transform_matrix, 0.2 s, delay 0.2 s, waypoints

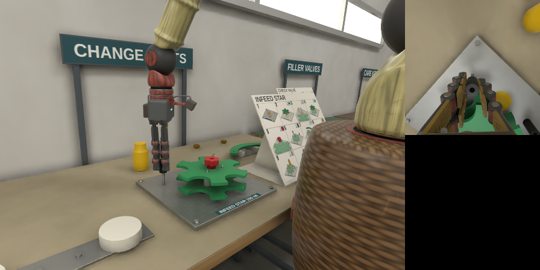R 558 -19 903, 0 0 -100, 34 -94 0, 19. Base. Camera 182 525 1140, 41 -88 -23, -90 -43 2
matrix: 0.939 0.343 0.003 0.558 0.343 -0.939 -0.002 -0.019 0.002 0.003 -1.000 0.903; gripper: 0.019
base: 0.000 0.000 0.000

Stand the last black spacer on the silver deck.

matrix: 0.939 0.343 -0.003 0.559 0.343 -0.939 -0.005 -0.021 -0.004 0.003 -1.000 0.903; gripper: 0.011
base: 0.001 0.000 0.000
